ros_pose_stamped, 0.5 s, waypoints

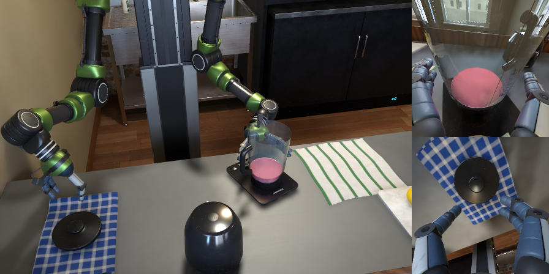R 581 -351 156, -1 -1 -100, -42 -91 1, 69, tips 0 -44 145, 12 43 147, -12 43 147. L 474 276 114, 99 -2 -14, -2 -100 0, 126, tips 0 86 138, 12 -86 139, -12 -85 140. Camera 1385 -51 892, -80 11 -59, 16 99 -3
right_pose: {position: {x: 0.5811, y: -0.3514, z: 0.1560}, orientation: {x: 0.977, y: -0.215, z: -0.002, w: 0.006}}
right_gripper: {position: 0.0692}
right_thumb: {thumb_x: 0.0000, thumb_y: -0.0435, thumb_z: 0.1450}
right_index: {index_x: 0.0115, index_y: 0.0428, index_z: 0.1465}
right_middle: {middle_x: -0.0115, middle_y: 0.0427, middle_z: 0.1465}
left_pose: {position: {x: 0.4735, y: 0.2764, z: 0.1136}, orientation: {x: 0.756, y: -0.006, z: 0.655, w: 0.005}}
left_gripper: {position: 0.1261}
left_thumb: {thumb_x: 0.0000, thumb_y: 0.0862, thumb_z: 0.1384}
left_index: {index_x: 0.0115, index_y: -0.0856, index_z: 0.1394}
left_middle: {middle_x: -0.0115, middle_y: -0.0851, middle_z: 0.1401}

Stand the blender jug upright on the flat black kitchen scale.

right_pose: {position: {x: 0.5808, y: -0.3517, z: 0.1561}, orientation: {x: 0.977, y: -0.215, z: -0.002, w: 0.006}}
right_gripper: {position: 0.0699}
right_thumb: {thumb_x: 0.0000, thumb_y: -0.0446, thumb_z: 0.1450}
right_index: {index_x: 0.0115, index_y: 0.0432, index_z: 0.1465}
right_middle: {middle_x: -0.0115, middle_y: 0.0431, middle_z: 0.1465}
left_pose: {position: {x: 0.3989, y: 0.2883, z: 0.1269}, orientation: {x: 0.755, y: -0.051, z: 0.653, w: 0.044}}
left_thumb: {thumb_x: 0.0000, thumb_y: 0.0855, thumb_z: 0.1391}
left_index: {index_x: 0.0115, index_y: -0.0857, index_z: 0.1393}
left_middle: {middle_x: -0.0115, middle_y: -0.0857, middle_z: 0.1394}
